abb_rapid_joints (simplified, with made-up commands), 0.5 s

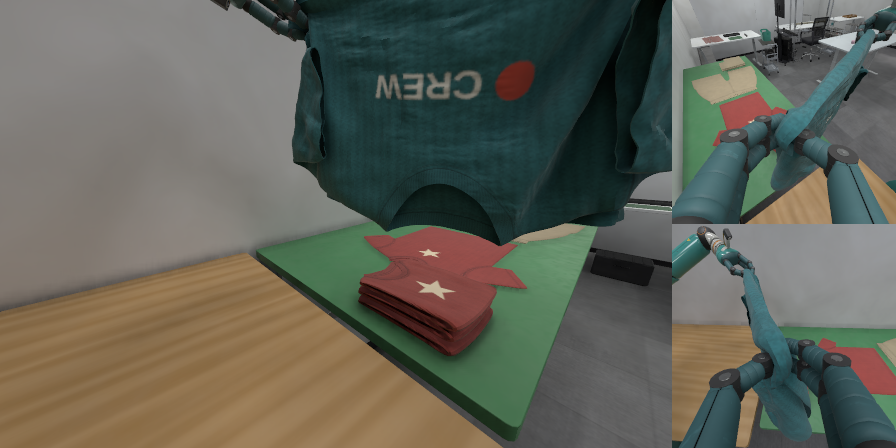R joints 45 79 8 104 113 -66 75, 478 -282 500, 61 72 -34, 77 -64 3, 0, tips 0 -10 146, 12 5 147, -12 4 148. L joints 100 45 -45 40 -56 81 -145, 637 103 502, 22 -86 -46, -97 -22 -6, 0, tips 0 8 145, 12 -5 148, -12 -5 147. Torso joints 488. Base. Head 5 15. Camera 201 8 294, 96 8 -26, 9 -100 0
T_ROB_R: MoveAbsJ [44.6,78.5,7.9,103.8,112.7,-66.0,74.6], v10, fine, tool0;
T_ROB_R: g_MoveTo 0.0;
T_ROB_R: Set_thumb [0.0,-9.5,145.6];
T_ROB_R: Set_index [11.5,5.3,146.9];
T_ROB_R: Set_middle [-11.5,4.3,147.6];
T_ROB_L: MoveAbsJ [100.1,45.2,-44.5,40.0,-56.1,81.0,-145.5], v10, fine, tool0;
T_ROB_L: g_MoveTo 0.0;
T_ROB_L: Set_thumb [0.0,8.4,144.9];
T_ROB_L: Set_index [11.5,-4.8,148.2];
T_ROB_L: Set_middle [-11.5,-5.0,147.1];
Set_torso [487.6];
Set_base [0.0,0.0,0.0];
Set_head [5.0,15.0];

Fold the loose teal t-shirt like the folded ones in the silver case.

T_ROB_R: MoveAbsJ [58.1,79.4,-6.0,111.1,104.5,-64.4,87.1], v150, fine, tool0;
T_ROB_R: Set_thumb [0.0,22.8,124.9];
T_ROB_R: Set_index [11.5,-18.8,132.4];
T_ROB_R: Set_middle [-11.5,-22.1,131.6];
T_ROB_L: MoveAbsJ [103.2,45.8,-47.0,31.5,-60.8,82.5,-152.6], v150, fine, tool0;
T_ROB_L: Set_thumb [0.0,-21.2,125.6];
T_ROB_L: Set_index [11.5,22.6,132.1];
T_ROB_L: Set_middle [-11.5,19.8,132.7];
Set_base [0.1,0.0,0.0];
